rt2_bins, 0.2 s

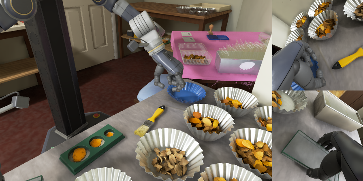R 436 -533 20, 0 0 -100, 87 -49 0, 67, tips 17 8 124, 21 90 125, 4 90 125, -12 89 122, -27 82 111. L 552 -18 65, 0 0 -100, -100 -3 0, 15, tips 18 -26 106, 17 -69 108, 6 -43 74, -10 -40 66, -21 -39 59. Base. Camera 787 -550 405, -49 71 -51, 83 56 -2

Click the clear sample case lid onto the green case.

0 128 128 137 128 128 128 117 128 128 128 128 128 128 128 128 128 128 128 128 128 128 128 128 128 128 128 128 128 215 128 128 128 128 128 128 128 128 128 128 128 128 128 128 128 128 128 128
